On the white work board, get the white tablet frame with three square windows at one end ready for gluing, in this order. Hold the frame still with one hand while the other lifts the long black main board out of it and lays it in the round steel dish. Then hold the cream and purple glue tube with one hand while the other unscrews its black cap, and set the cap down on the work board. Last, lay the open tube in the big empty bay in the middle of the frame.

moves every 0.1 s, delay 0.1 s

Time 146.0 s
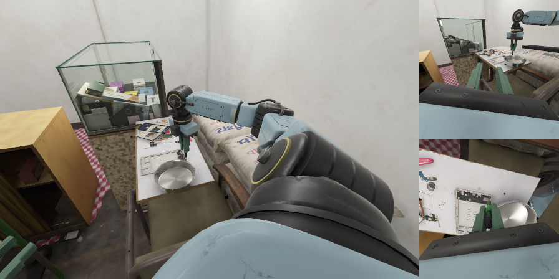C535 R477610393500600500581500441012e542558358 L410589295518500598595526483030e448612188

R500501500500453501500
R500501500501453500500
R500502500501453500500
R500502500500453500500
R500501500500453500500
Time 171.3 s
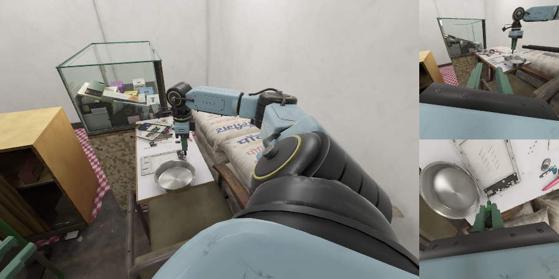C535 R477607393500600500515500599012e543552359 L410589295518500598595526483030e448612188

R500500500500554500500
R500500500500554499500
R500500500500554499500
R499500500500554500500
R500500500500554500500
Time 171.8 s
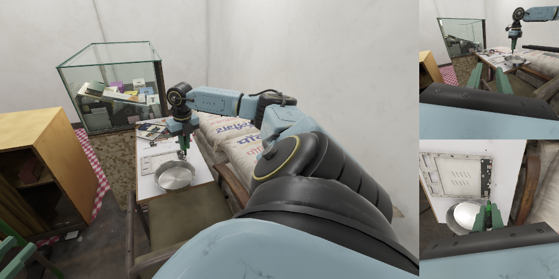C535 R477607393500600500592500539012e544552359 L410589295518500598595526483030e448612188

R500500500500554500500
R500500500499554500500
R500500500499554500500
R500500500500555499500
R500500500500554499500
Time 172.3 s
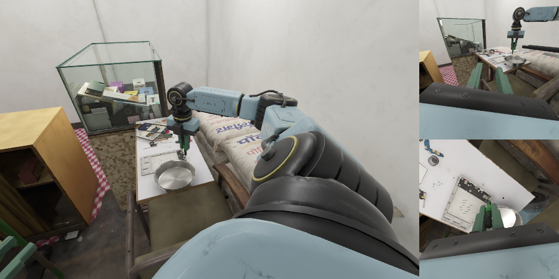C535 R477607393499600500581501441012e544553359 L410589295518500598595526483030e448612188

R500500500500554500500
R500500500499554500500
R500500500499550500500
R500500500500531500500
R500500500500512500500
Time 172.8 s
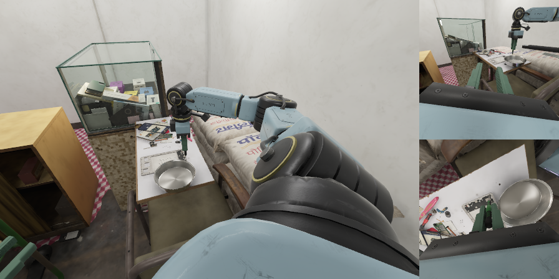C535 R477607393500600500499500400012e544554359 L410589295518500598595526483030e448612188

hold
hold
hold
R500503499
R500505499
hold
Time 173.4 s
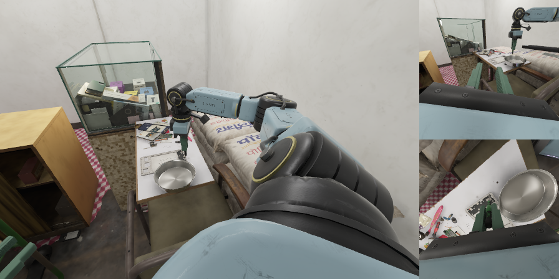C535 R476608392499600500494500400012e544554359 L410589295518500598595526483030e448612188

R500500500
hold
R500500500
R500501500
hold
hold
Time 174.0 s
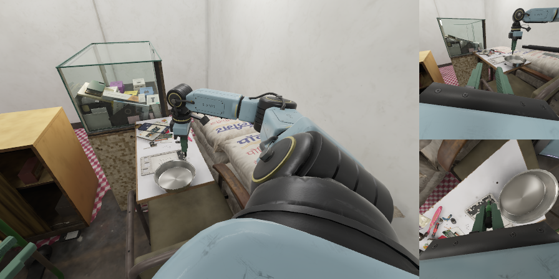C535 R476609392499600500495500400012e543554359 L410589295518500598595526483030e448612188

hold
hold
R501501500
hold
R500501500
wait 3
R500500500500490500500
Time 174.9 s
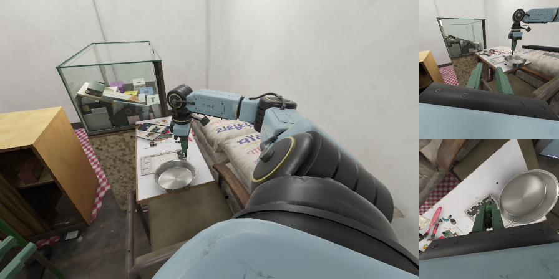C535 R477609392500600500495500400012e544555359 L410589295518500598595526483030e448612188

R500501500500471500500
R500501500500458500500
R500501500501455500500
R500501500501454500500
R500502500500454500500
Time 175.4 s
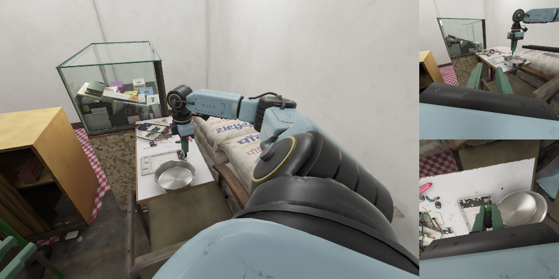C535 R477609392500600500555500416012e544554359 L410589295518500598595526483030e448612188

R500502501500454501500
R500502500500454501500
R499501500500454500500
R499501500500454500500
R500502499500455501500
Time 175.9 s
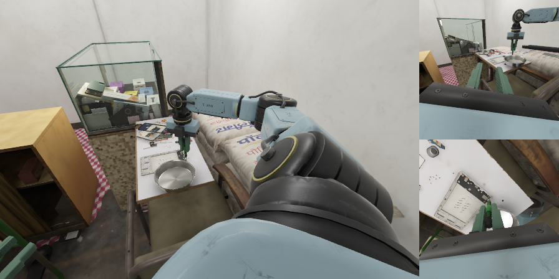C535 R477609393500600500599500488012e543553359 L410589295518500598595526483030e448612188

R500501499500454501500
R500501499500454500500
R499501500500454500500
R500502500500454500500
R500502500500454501500
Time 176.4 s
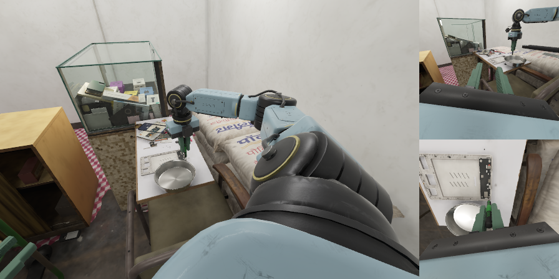C535 R477609393500600500573500568012e543553359 L410589295518500598595526483030e448612188

R500501500500454501500
R500501499500454500500
R500502499500454500500
R500502500500454500500
R500502500500454500500
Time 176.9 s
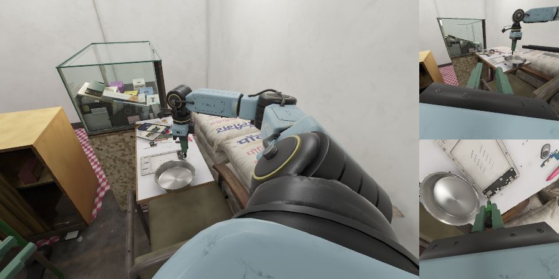C535 R477609392500600500495500600012e543552359 L410589295518500598595526483030e448612188

R500502500500454500500
R501503500500454500500
R501503500500454500500
R501502500500454500500
R501503500500454499500
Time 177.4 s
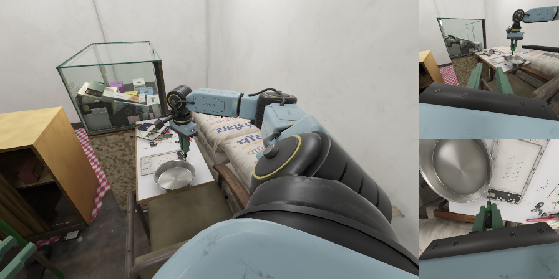C534 R476609393500600500420500560012e544551360 L410589295518500598595526483030e448612188

R501503500500455499500
R501503500500455499500
R501503500500454500500
R501503500500454500500
R501503500500454499500
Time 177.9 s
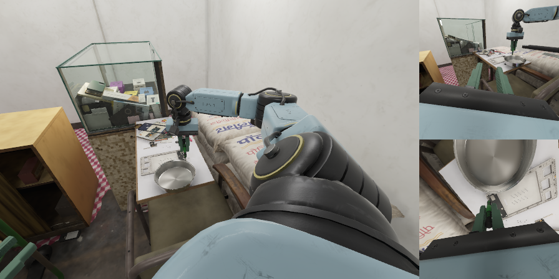C534 R476609392499600500405500470012e544551360 L410589295518500598595526483030e448612188

R501503501500454499500
R501503501500454500500
R501503501501465500500
R501503500501483499500
hold
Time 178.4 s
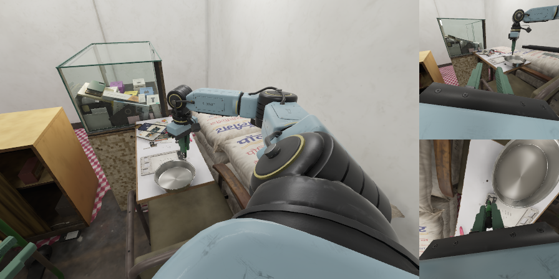C534 R476609392500600500444500417012e544551360 L410589295518499598595526483030e448612188

hold
R500496501500500500500
R501493501
R501494501
R500498500500504500500
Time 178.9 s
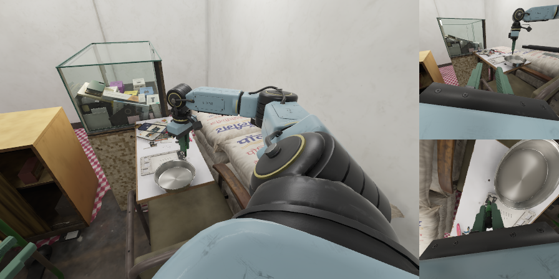C535 R477608392500600500445500417012e544550360 L410589295518500598595526483030e448612188

R499499500500522500500
R500500500500541500500
R500500500500549500500
R500500500500550500500
R500500500499550500500
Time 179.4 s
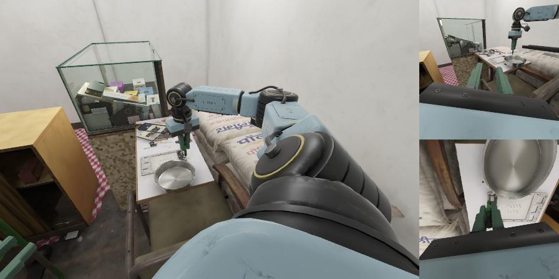C535 R477607392500600501404500472012e544550360 L410589295518500598595526483030e448612188

R500500500499550500500
R500500500500550499500
R500500500500551499500
R500500500500551500500
R500500500500550500500
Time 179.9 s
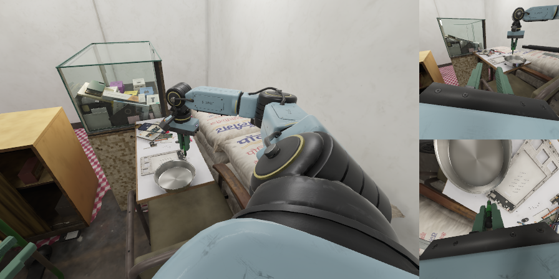C535 R477607392501600500416501554012e543551360 L410589295518500598595526483030e448612188

R500500500500551500500
R500500500500551500500
R500500500500550500500
R500500500500551500500
R500500500500551500500
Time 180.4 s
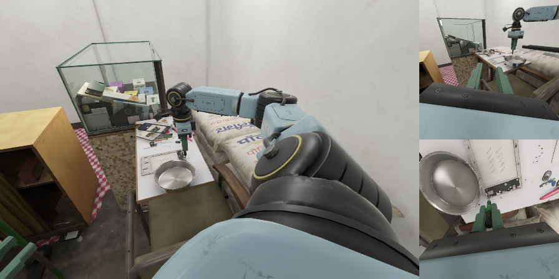C535 R477608392500600500506500600012e543552359 L410589295518500598595526483030e448612188

R500500500499551500500
R500500500499551500500
R500500500500550499500
R500500500500550499500
R500500500500550500500
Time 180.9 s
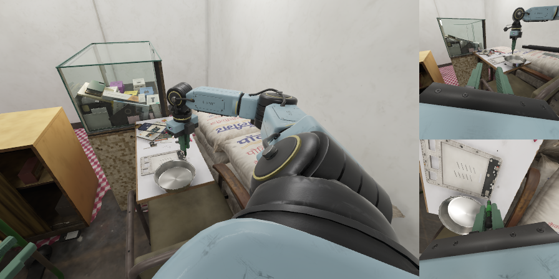C535 R477607392500600500585500553012e543552359 L410589295518500598595526483030e448612188

R500500500500551500500
R500500500500551500500
R500500499499550500500
R500500500499550500500
R500500500500551499500
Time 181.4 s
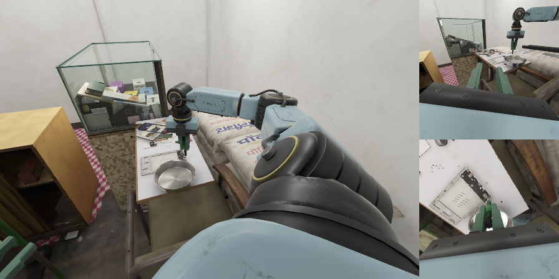C535 R477607392499600500595501470012e544553359 L410589295518500598595526483030e448612188

R500500500500551499500
R500500500500550500500
R500500500500550500500
R500500500500551500500
R500500500499547500500
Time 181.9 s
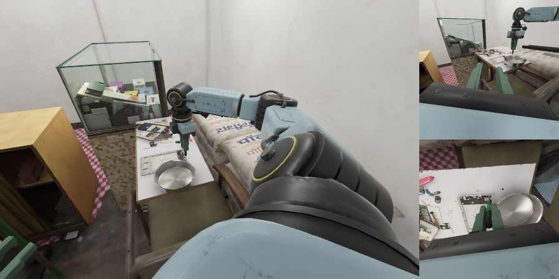C535 R477607392499600501530501405012e544553359 L410589295518500598595526483030e448612188

R500500500499529500500
R500500500500511500500
hold
hold
hold
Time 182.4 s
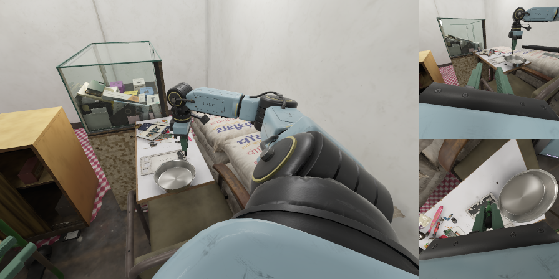C535 R477608392500600501494501400012e544554359 L410589295518500598595526483030e448612188

R500503500
R500505499
R500503499
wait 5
R500501500
hold
